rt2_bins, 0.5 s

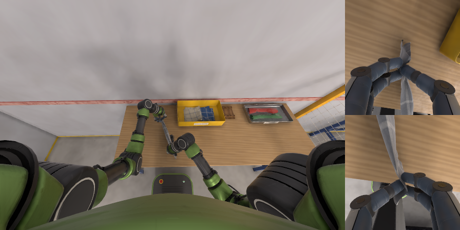R 311 -14 167, 12 -5 -99, 28 -96 8, 0, tips 0 -5 141, 12 6 144, -12 6 144. L 562 93 167, 2 -6 -100, 22 -97 6, 0, tips 0 5 141, 12 -8 144, -12 -7 144. Base. Head 0 58. Camera 102 0 978, 53 0 -85, 0 -100 0

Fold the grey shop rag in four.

0 167 98 134 110 113 172 255 128 128 128 128 128 128 128 128 128 133 149 134 117 120 167 255 128 128 128 128 128 128 128 128 128 128 128 128 128 128
